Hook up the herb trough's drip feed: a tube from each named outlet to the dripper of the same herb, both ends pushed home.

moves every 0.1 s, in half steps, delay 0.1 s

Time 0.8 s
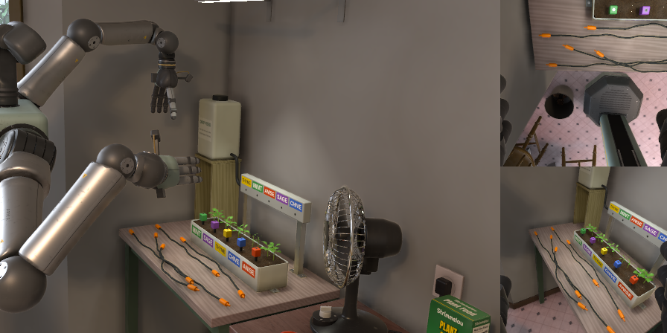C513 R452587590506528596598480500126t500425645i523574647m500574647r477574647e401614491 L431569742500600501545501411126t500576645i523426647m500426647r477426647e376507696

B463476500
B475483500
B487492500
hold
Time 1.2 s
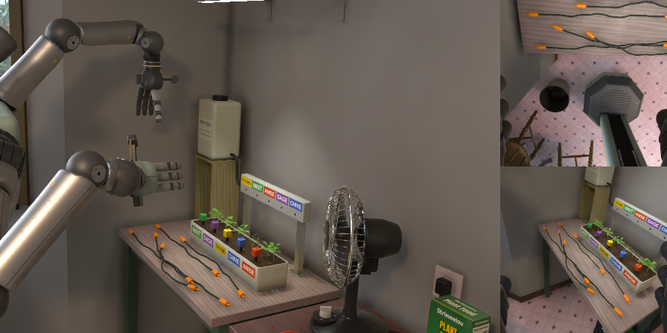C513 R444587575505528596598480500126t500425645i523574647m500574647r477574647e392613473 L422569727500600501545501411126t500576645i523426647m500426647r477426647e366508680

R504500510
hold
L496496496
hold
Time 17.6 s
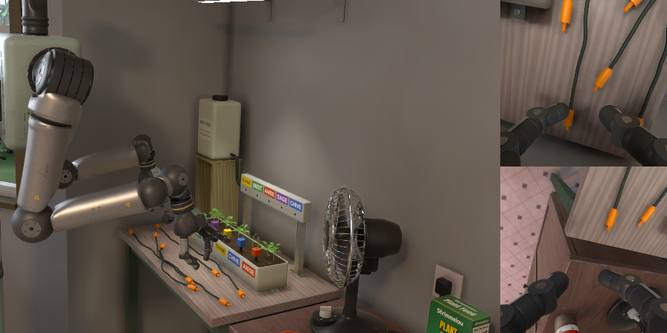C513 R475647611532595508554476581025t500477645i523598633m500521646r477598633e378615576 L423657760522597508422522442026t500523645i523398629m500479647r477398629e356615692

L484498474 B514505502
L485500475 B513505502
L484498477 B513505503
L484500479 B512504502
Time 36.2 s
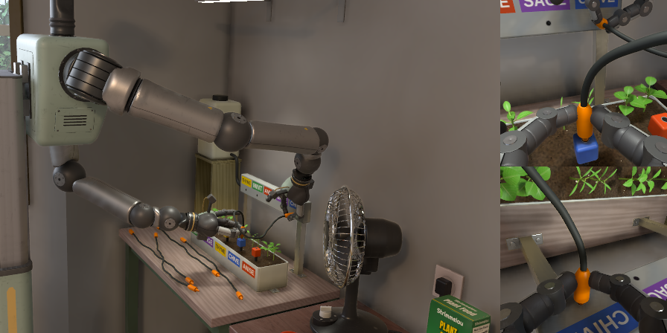C513 R536636686484585550445450567007t500486644i523579645m500511644r477584643e491560607 L501649683595518527526509404007t500514644i523422645m500489644r477422645e364615689

hold
hold
hold
R503496503501500499500 L497506503
R507496505 L496512504500498503500
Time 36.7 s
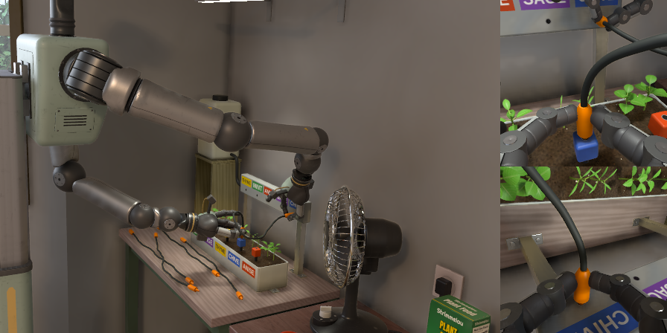C513 R536636686484585550445450567007t500486644i523579645m500511644r477584643e491560607 L501650683595518527526509404007t500514644i523422645m500489644r477422645e364615689

R510496507502502496500 L496518504
R512496510 L496522504498500504500
R516496512 L496526504
R519494515 L494528505
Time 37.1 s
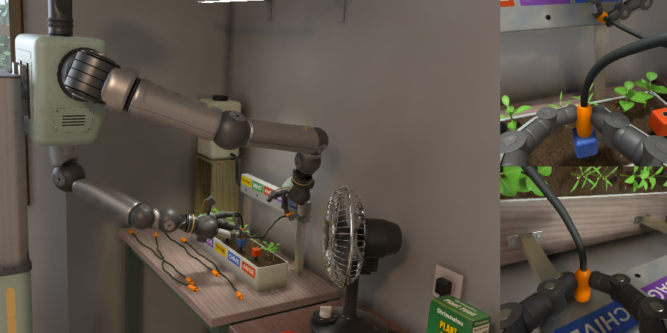C513 R538636687485585550445451567007t500486643i523579645m500511644r477584643e491559608 L501652683594519527526509404007t500514644i523422645m500489644r477422645e365615688

R514496512
R512496510502502496500 L497522506500500506500t500472484m500538474
hold
hold
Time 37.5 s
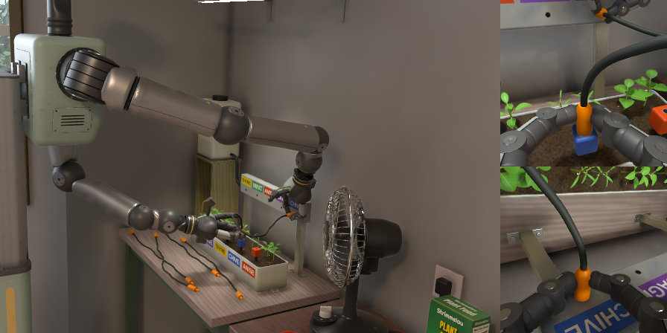C513 R538636687485585550445451567007t500486643i523579645m500511644r477584643e491557612 L501652683594519527526509404007t500514644i523422645m500489644r477422645e365615688

R507498507 L496516504
R501498504501500499500 L497508503500500503500
R496498501 L497502503500500500500
R492498500 L497496500499500499500
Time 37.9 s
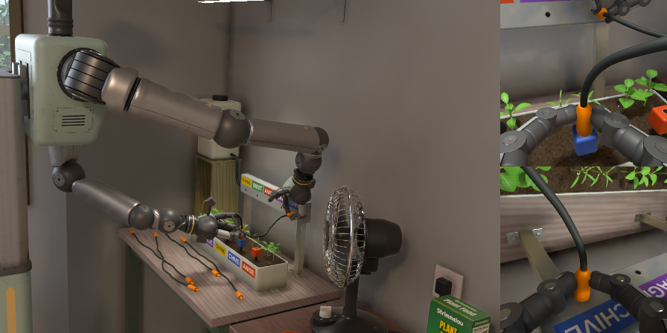C513 R538636687486585550445451567007t500486643i523579645m500511644r477584643e491559610 L501652683594519527526509404007t500513644i523422645m500489644r477422645e365615688

R492498500 L497494500
Le505500506
hold
hold
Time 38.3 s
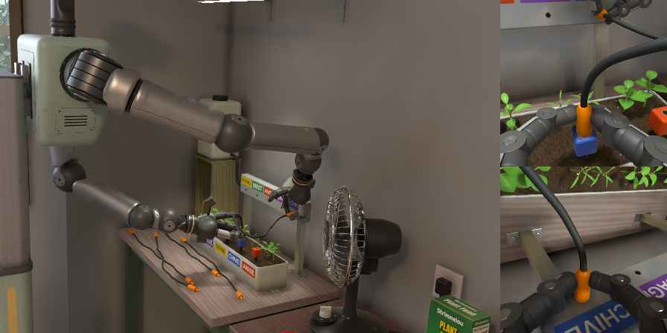C513 R538636687486585551445451567007t500486643i523579645m500511644r477584643e491560606 L501652683594519527526508404007t500514644i523422645m500489644r477422645e364616688

Rt500522489i500499500m500469482r500503498 Lt500478489m500531482
Rt500508497m500489495r500501499 Lt500492497m500512496
R492496500499500499500t500499500i500501500m500500501r500501500 Lt500501500m500501500
Ri500501500m500501500 L496496501m500500499
R494496500497500500500r500502499 L496496501500502500500t500500499m500500499
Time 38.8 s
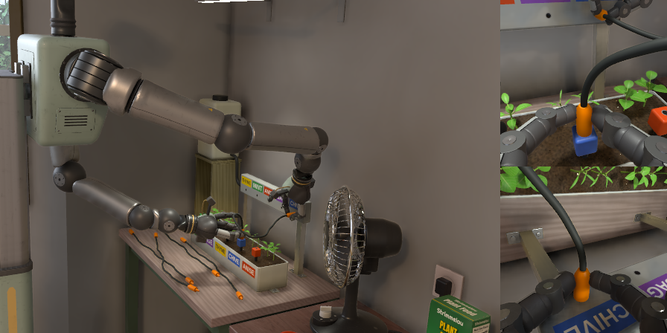C513 R537636687486585550444451567010t500484644i523579645m500512645r477583644e491561605 L501651683594519527526508404010t500515644i523422645m500487645r477422645e364616688

Rt500500499m500500499 L494498500t500500499m500500499
R496492498499500499500t500497500i500504498m500503500r500503498 L492500500500502500500t500503500i500498499m500498500r500498499
R497488494t500496500m500505500r500503498 L486500497t500505500m500496500
R502476487t500496500 L472500493
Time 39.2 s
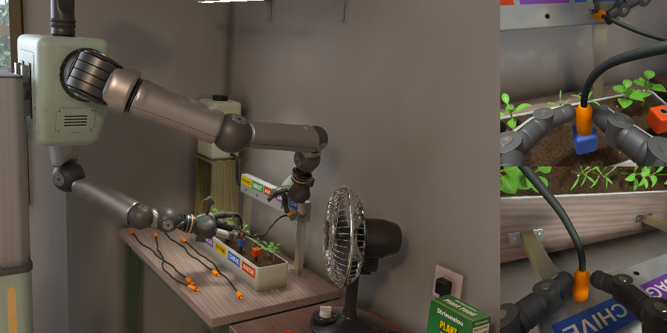C513 R537635686487586549444452568015t500482644i523581644m500514645r477585642e491560605 L500651683595519526525508403014t500517644i523421644m500485645r477421645e363616689

R505462482i500509494m500504501r500507496 L459500491i500491495r500491495
R501452477500498497500i500512492m500503501r500512491 L448498494503500506500t500502500i500484491m500497501r500484491
R497446476500496492500t500499501i500513491m500503501r500509494 L442498499507500510500t500502501r500484490
R484452477502492487500t500499501i500511492r500509493e507492442 L447496513512498519500i500490493m500497502r500487491
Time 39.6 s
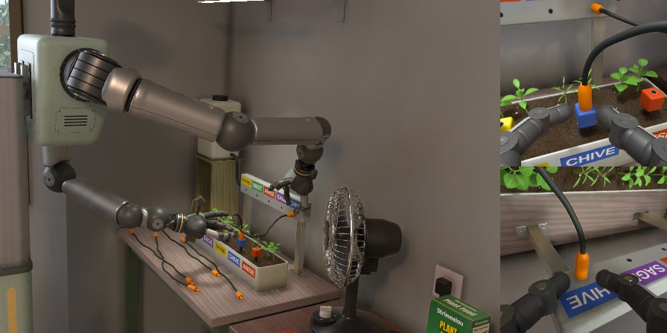C513 R539627682488586549443453567022t500479644i523591638m500519646r477592638e492558601 L491651681594522526524511404021t500521644i523410638m500482645r477409638e356617690

R475460479502490485500i500508494r500508493e503490432 L457496524516498526500i500491493m500498501r500491493
R465466480502490482500i500506495e499492428 L462496530516498529500
R458466481502490479500r500504496 L463498534516500532500e489500518
R450466481504488478500 L463496534517500533500i500497498e494500520
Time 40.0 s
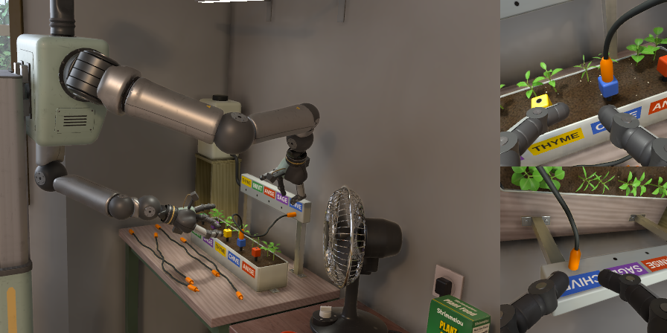C513 R534619677496587550433461562025t500478645i523601630m500520646r477601631e493557585 L482651687588536530522526406025t500522645i523400631m500480647r477399630e349617692

R446466479505488476500i500501499 L463496534517502533500r500499499
R440470479504492475500 L465496535516504532500
R429474479505494473500r500501500 L463498539514504533500
R419480480507496475500 L463498539514506533500
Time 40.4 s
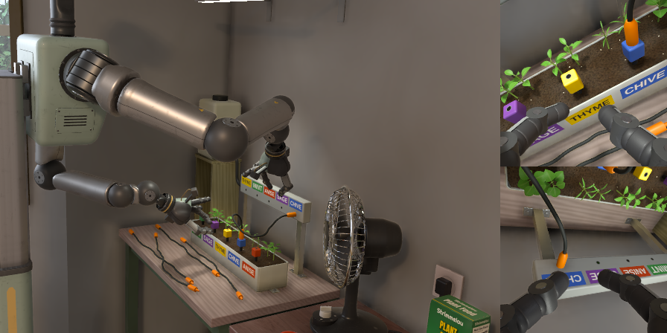C513 R522612672509585553422473556025t500478645i523602629m500520646r477602629e489558569 L474651694577553534511542410025t500522645i523397629m500479647r477398629e347617696

R413488479505498476500 L462498538514510533500
R406500480505504476500 L460498539511512533500
R403510480507508478500 L461500541510512532500e507498534
R402524479506514483500 L463502542510516532500
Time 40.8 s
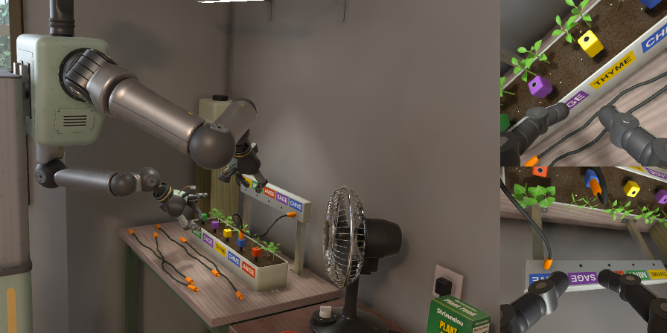C513 R503611667525579556419485557025t500478645i523602629m500520646r477603629e482559554 L465651703565568534492551414025t500522645i523397629m500479647r477398629e346617701

R409536478506520489500 L463502542509518530500
R417546478505526493500 L461502544507520529500
R430552477503530497500 L461504544506522527500
R439556480500532503500 L460506545506524527500
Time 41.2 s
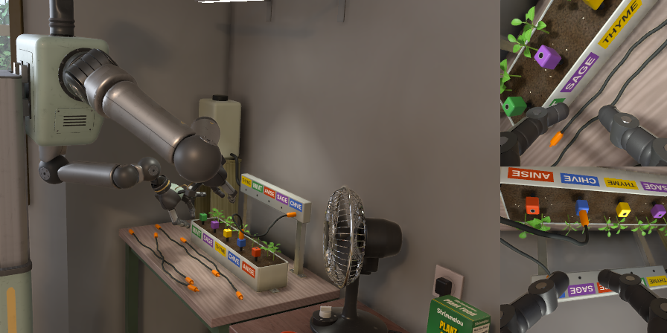C513 R485619662540574554429488569025t500478645i523602629m500520646r477603629e475565547 L457652712553579531468552421025t500522645i523397629m500479647r477398629e346615710

R451556482500534506500 L463506542505526526500
R460556486500534508500 L466506542503528524500
R464556484498532513500 L464506541503528521500
R468552489498530515500e441580519 L463506539502530520500
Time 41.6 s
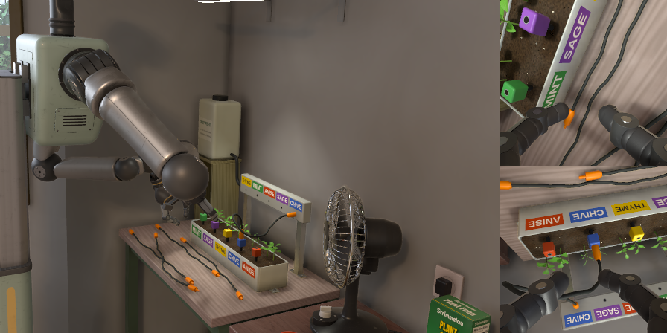C513 R476632658548577542449485585025t500478645i523602629m500520646r477603629e469576548 L449654721542587524444546431025t500522645i523397629m500479647r477398629e339614712

R472550490496532517500e406606519 L464508541502530520500
R476548489496532517500e379606522 L467510541503530519500
R479550489495532518500e371594529 L467512544503530519500
R479548489492530518500e375576536 L467514544502530520500
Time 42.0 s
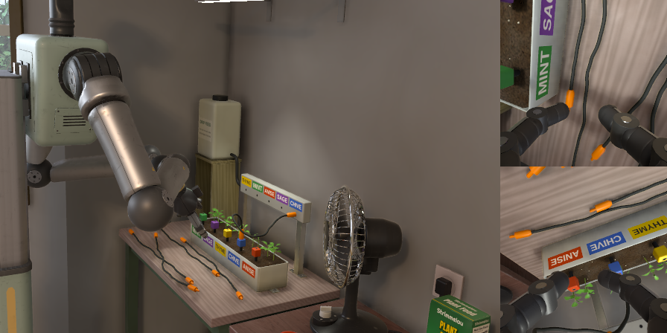C513 R471643655546584529473482595025t500478645i523602629m500520646r477603629e450595552 L441657730533593517423537448025t500522645i523397629m500479647r477398629e336616697

R479546492492530521500e383560545 L468514545502532520500
R483544494492528521500e397546551 L470514544502530520500
R486544494492526521500 L470516544502530520500
R486542494491526522500 L470518544502530520500
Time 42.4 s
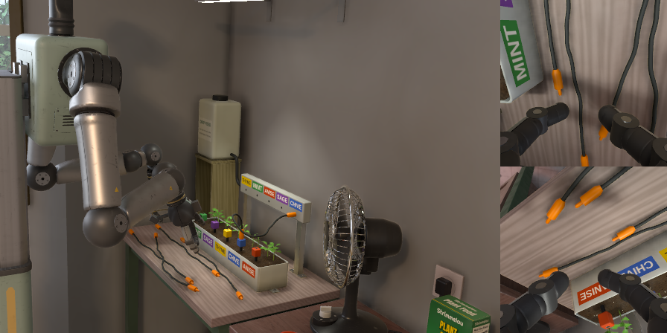C513 R467654653536592514498485599025t500478645i523602629m500520646r477603629e424610562 L434661740522597511408524469025t500522645i523397629m500479647r477398629e342616691

R486542494491526522500 L470520544503528521500
R487544495489526524500 L470522547502528523500
R494542497488526522500 L471524545499528523500
R497542500489524521500 L480528537498526521500
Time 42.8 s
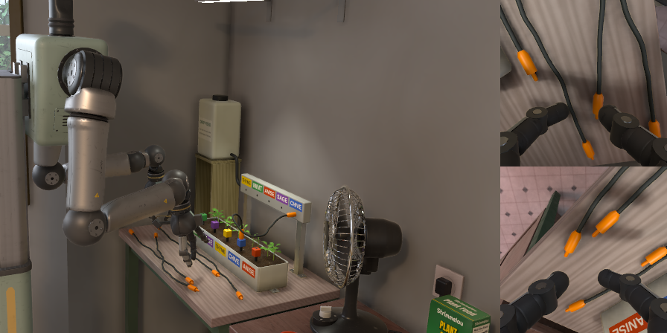C513 R464664652519598501519495598025t500478645i523602629m500520646r477603629e408615576 L427666750508599509401509490025t500522645i523397629m500479647r477398629e346617696

R501540501489522521500 L486532532499524520500
R503528500492516515500 L491526522499518517500
R501518499495510510500 L495518510500512511500
R500508497 L497508503
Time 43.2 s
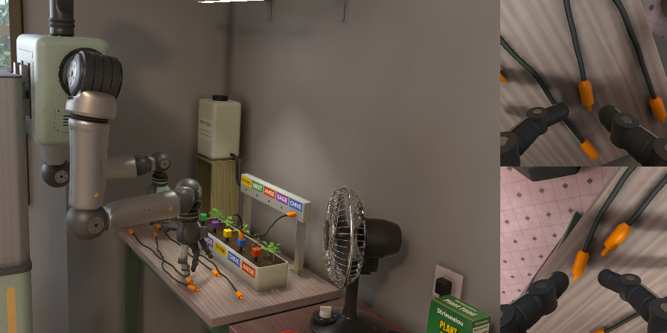C513 R465672652505600492533506594025t500478645i523602629m500520646r477603629e405617588 L425672756495600507400495507025t500522645i523397629m500479647r477398629e351616703

L499500499
hold
R499498499500500500500
hold
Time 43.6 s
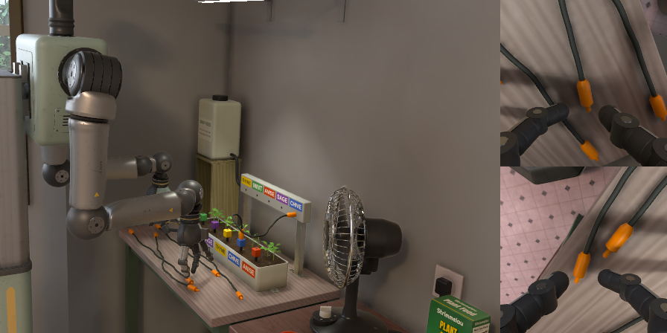C513 R465672652504600492534506594025t500478645i523602629m500520646r477603629e406617590 L424673756494600507401494508025t500522645i523397629m500479647r477398629e351616704

hold
hold
R500500497 L500498497
L500498494
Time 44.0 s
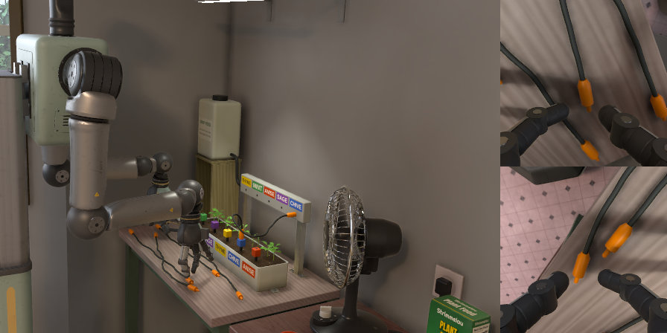C513 R465672652504600492534507594025t500478645i523602629m500520646r477603629e406617590 L425673756494600507401494508025t500522645i523397629m500479647r477398629e351616704

hold
hold
hold
R503512492500504500500t500501500 L496512498500506500500t500499500m500502500
R506528486500506500500t500505499i500499501m500494499r500499501 L494528497500510500500t500495499i500501501m500508498r500502502
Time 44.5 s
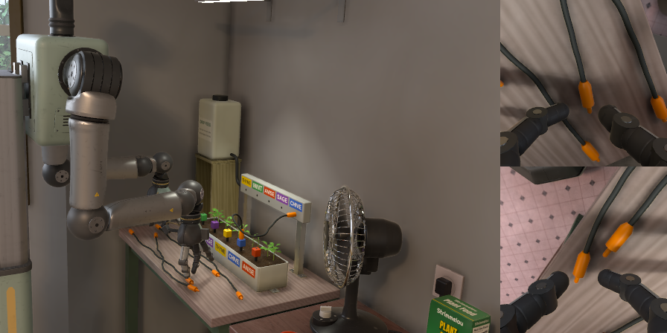C513 R465673652504600492535507594025t500478645i523602629m500520646r477603629e406617590 L425673756494600507401494508025t500522645i523397629m500479647r477398629e351616704

R506534486500506500500t500501500i500501500m500500501r500500499 L494534497500508500500t500499500i500501500m500502500r500499500
R505534490t500503499i500500501m500497499r500499500 L497530500500506500500t500499500m500499500
R502530496t500499500i500501500m500501500r500501499 L497528500i500499499m500497501
R499524499m500501500 L499522499i500498498
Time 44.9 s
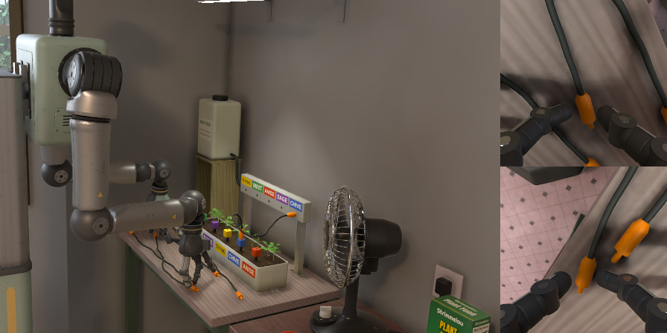C513 R466680649503600491538507592020t500480644i523603629m500518646r477599632e409617587 L424681756494600507401493514020t500520645i523401632m500482646r477398630e350616704

R496518501r500503498 L499516499
R494510503m500501501r500503497 L499510499i500496496
R494508500500500500500r500502498 Li500497498
Rm500504502 Li500497497
